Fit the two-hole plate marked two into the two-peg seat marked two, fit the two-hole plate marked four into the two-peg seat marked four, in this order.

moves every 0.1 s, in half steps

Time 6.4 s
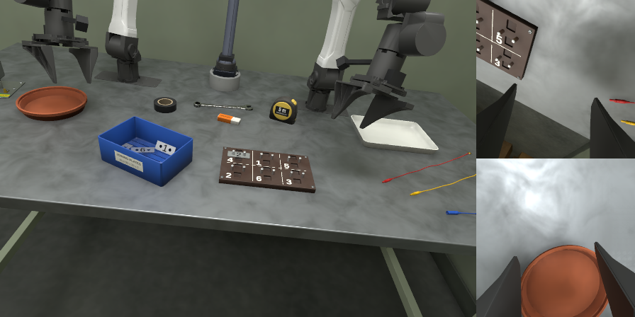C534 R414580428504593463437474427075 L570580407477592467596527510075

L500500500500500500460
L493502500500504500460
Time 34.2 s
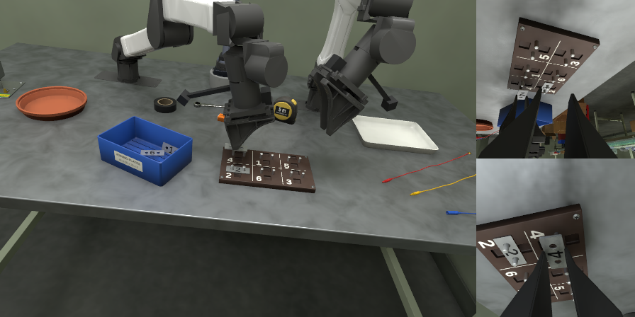C534 R513596401537593498504501600019 L554580395448583482513486402028

R526482493481500489500
hold
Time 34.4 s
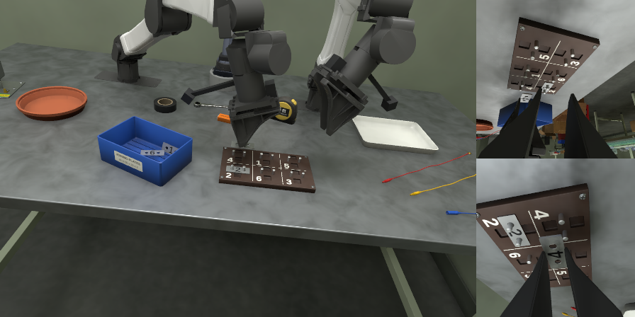C534 R515594400540591493504506600019 L554580395448583482513486402028

R509492496492500495500
hold
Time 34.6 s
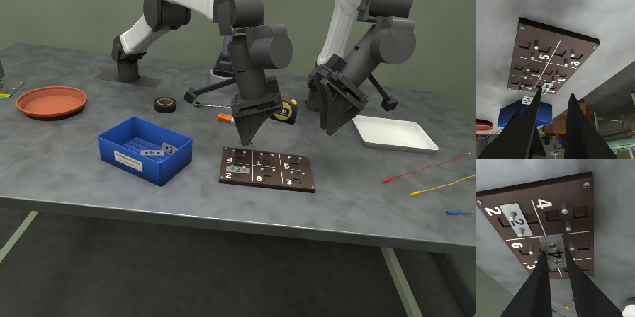C534 R516594400541591491504508600019 L554580395448583482513486402028

hold
R494516509503500505500
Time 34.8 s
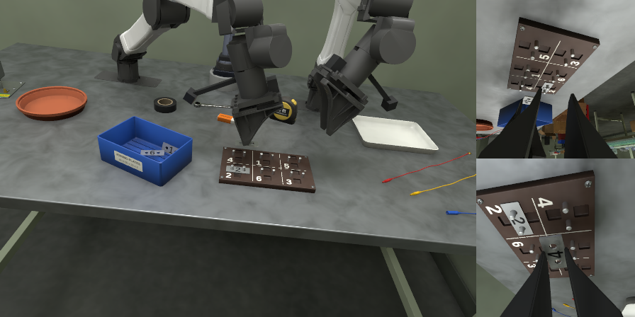C534 R516593399542590490504509600019 L554580395448583482513486402028

R485534517508498509500
R482540521510498512500
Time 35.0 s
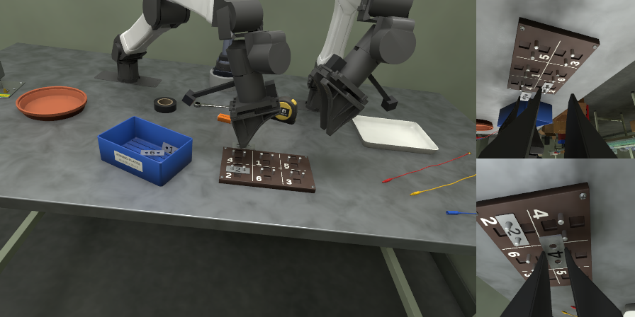C534 R515595400540591492504507600019 L554580395448583482513486402028

R484536520509498511500
R485532517508498509500
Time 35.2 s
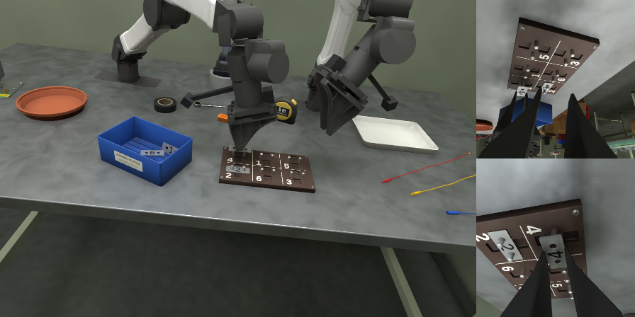C534 R514597401538592494503505600019 L554580395448583482513486402028

R487530518508498509500
R487524513
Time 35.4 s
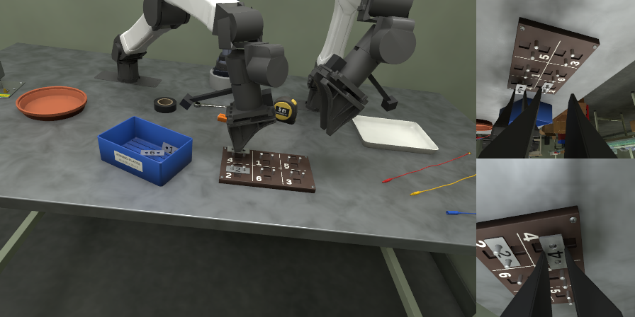C534 R514598402538592495503505600019 L554580395448583482513486402028

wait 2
R491516513504500507500
R494508509
R494504506504502507500
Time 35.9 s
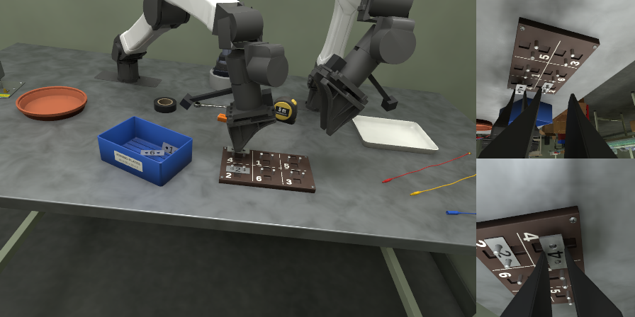C534 R514598402537593494503505600019 L554580395448583482513486402028

R496500505
hold
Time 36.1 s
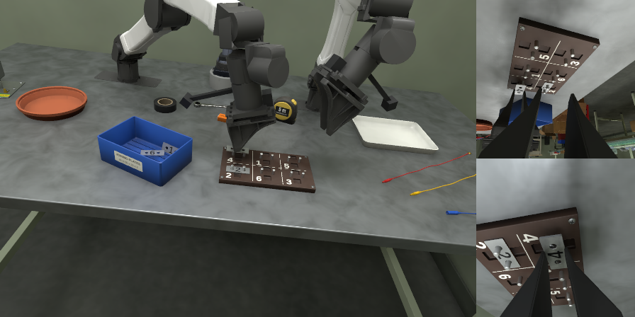C534 R513598402536593495503504600019 L554580395448583482513486402028

R499500503501500502500
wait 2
R505498497496498498500
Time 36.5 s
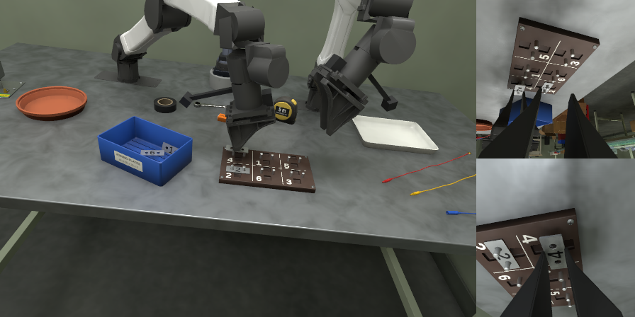C534 R513598403536593496503503600019 L554580395448583482513486402028

R510496494492498495500
R511498495492498495500
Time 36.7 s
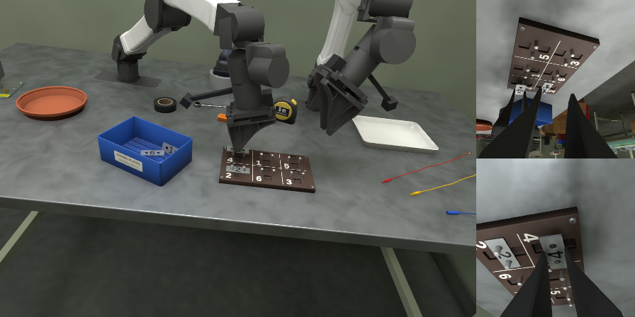C534 R514597402537593494503505600019 L554580395448583482513486402028

R507502496
R503506498
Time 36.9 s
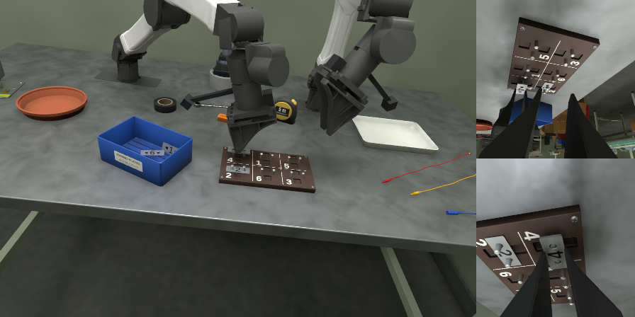C534 R514598402537592493503506600019 L554580395448583482513486402028

R503506501
R503508501
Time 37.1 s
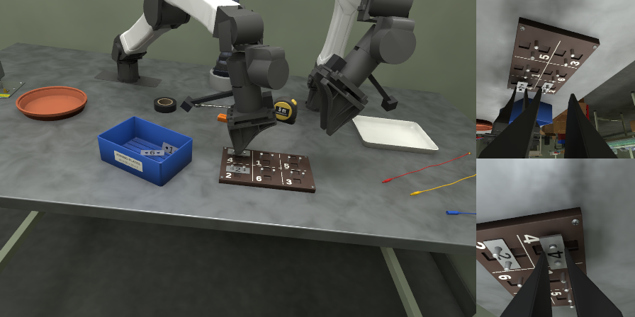C534 R514599402538592493503506600019 L554580395448583482513486402028

R502510499
R502510499
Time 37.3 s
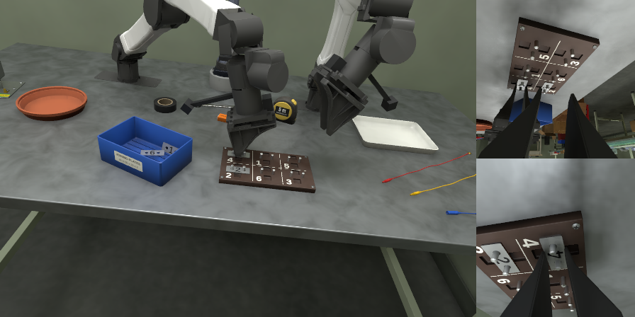C534 R514601401537592493503506600019 L554580395448583482513486402028

R503508501
R503508501
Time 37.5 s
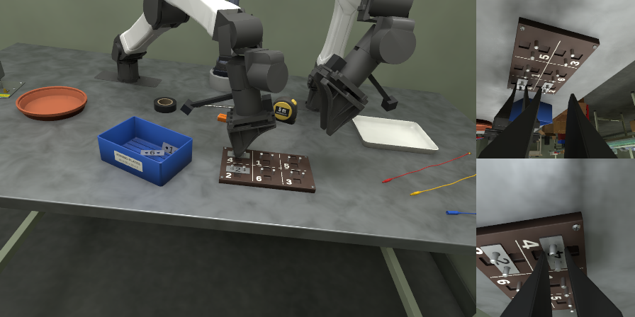C534 R514601401538592493503507600019 L554580395448583482513486402028

hold
hold
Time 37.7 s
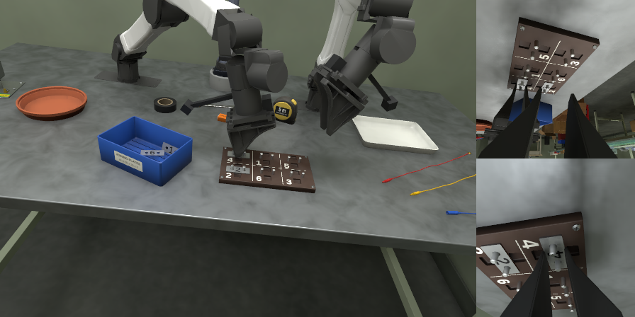C534 R515601402538592493503507600019 L554580395448583482513486402028

R500508500500498500510
R500508500500498500509
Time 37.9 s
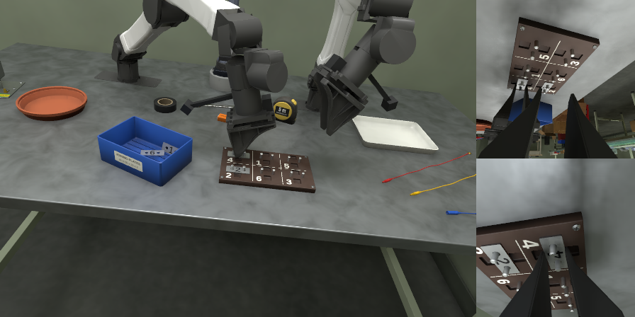C534 R514601401538592493503507600028 L554580395448583482513486402028

R504508502
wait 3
R500496500500500500500
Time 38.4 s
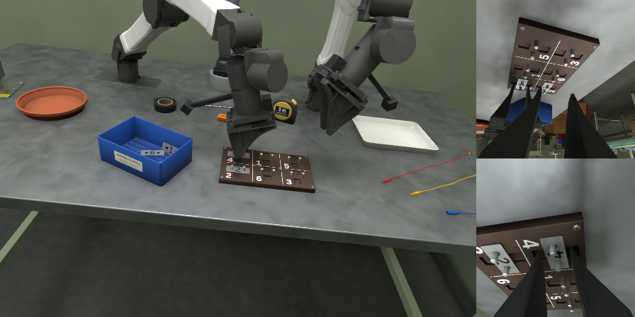C534 R514601401538592493503507600028 L554580395448583482513486402028

R499480503
R494456513500500500500
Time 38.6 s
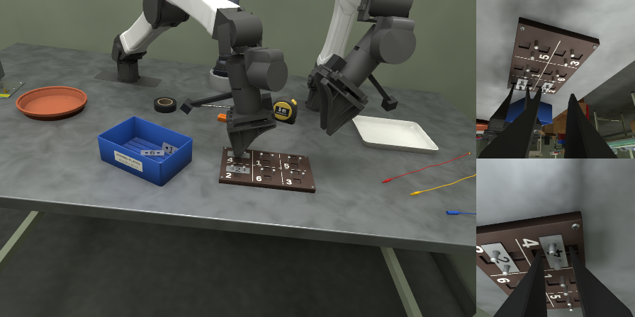C534 R514599402538592493502506600028 L554580395448583482513486402028

R481430519498502497500
R470410527493504493500
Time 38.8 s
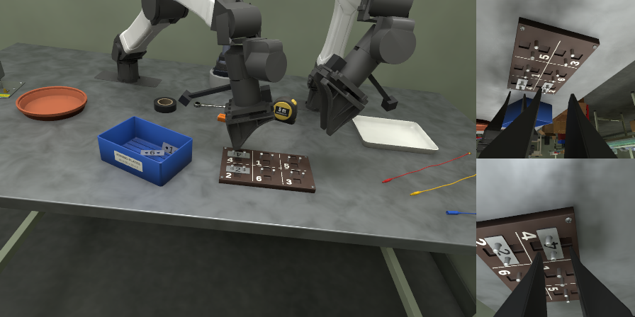C534 R512594403538592493503507600028 L554580395448583482513486402028

R462400534489502490500
R459406536489502490500
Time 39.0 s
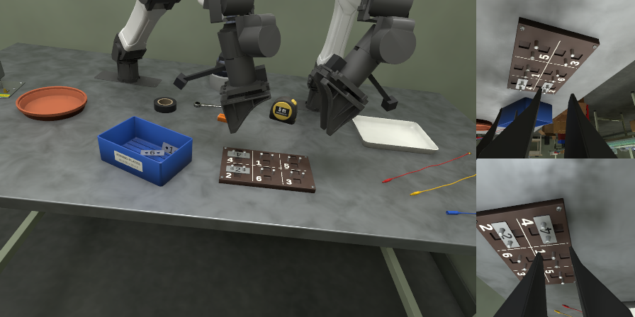C534 R509585406541591489504510599028 L554580395448583482513486402028

R461424535490502492500
R464444533494502494500
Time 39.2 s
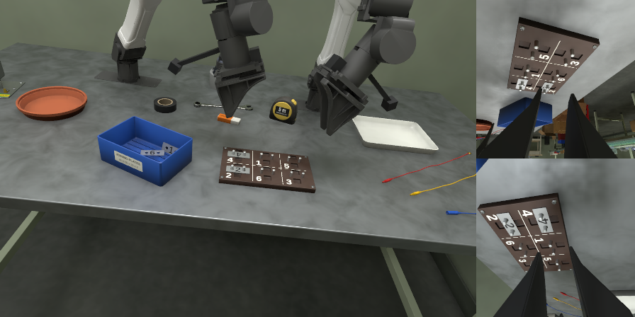C534 R506579409543589487505513599028 L554580395448583482513486402028

R471458528
R480472517
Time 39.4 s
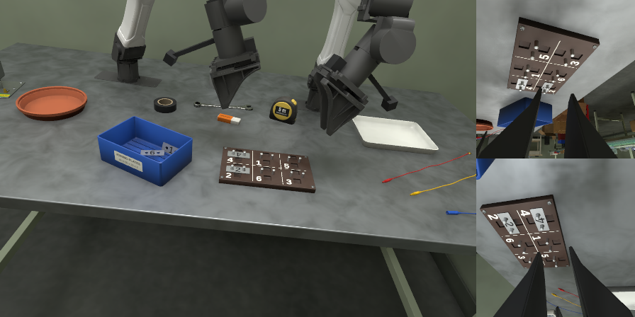C534 R504576412543589486505513599028 L554580395448583482513486402028

hold
hold
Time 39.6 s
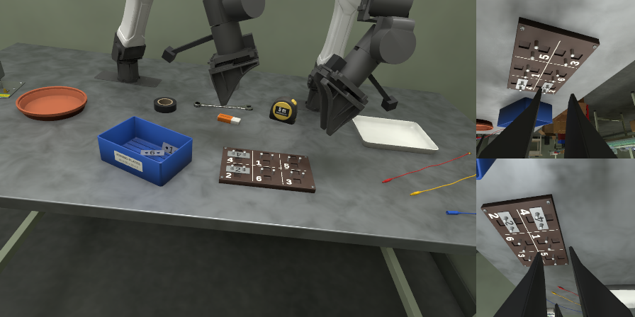C534 R503575412543589486505513599028 L554580395448583482513486402028

hold
R496494500
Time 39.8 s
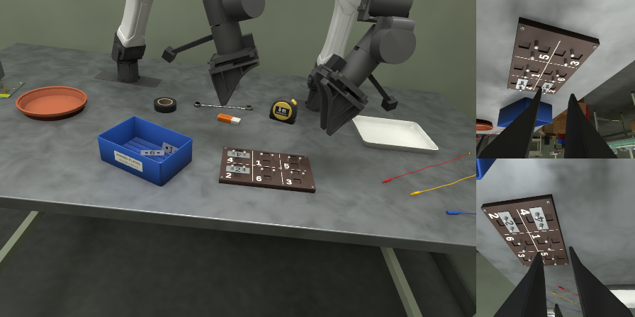C534 R503575412543589486505513599028 L554580395448583482513486402028

hold
hold
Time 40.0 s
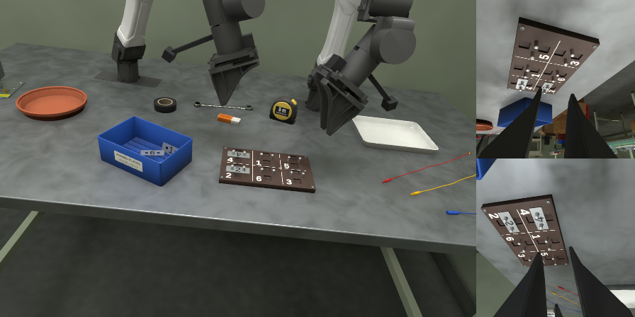C534 R503575412543589486505513599028 L554580395448583482513486402028

hold
hold
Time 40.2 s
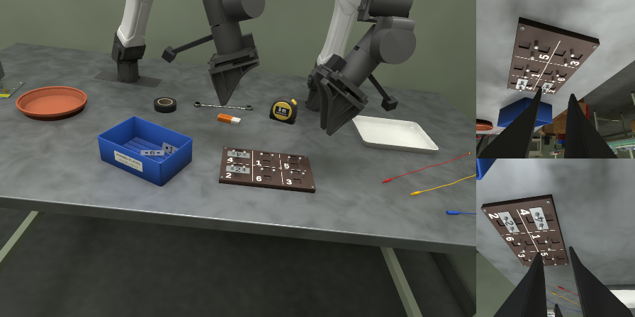C534 R503575412543589486505513599028 L554580395448583482513486402028

hold
hold
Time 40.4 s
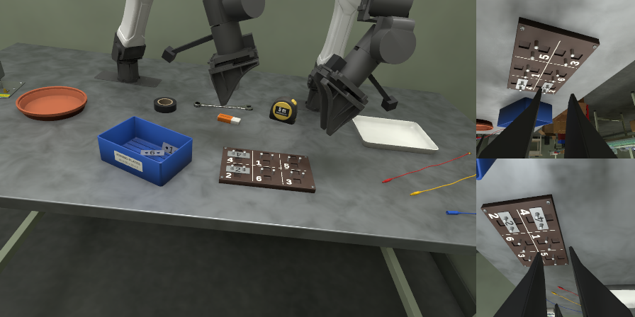C534 R503575412543589486505513599028 L554580395448583482513486402028

done
